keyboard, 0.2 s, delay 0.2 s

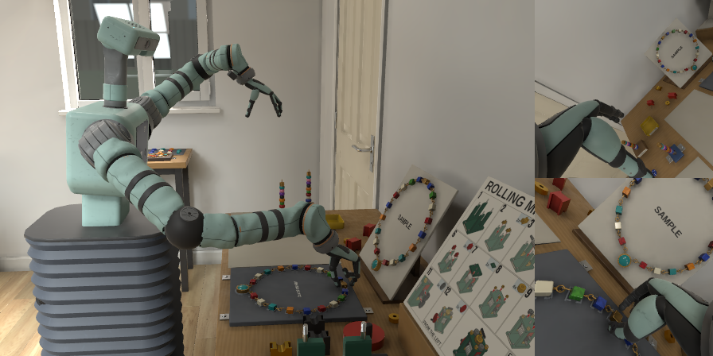R 187 544 1089, 0 100 0, 99 0 11, 12, tips 13 22 104, 13 57 105, 5 37 62. L -15 175 1524, 0 100 0, -100 0 -8, 81, tips 13 10 103, 18 -89 104, 3 -90 105. Base. Camera 567, 0 24 97, 100 1 0

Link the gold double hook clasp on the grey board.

R> a9 r9 s17
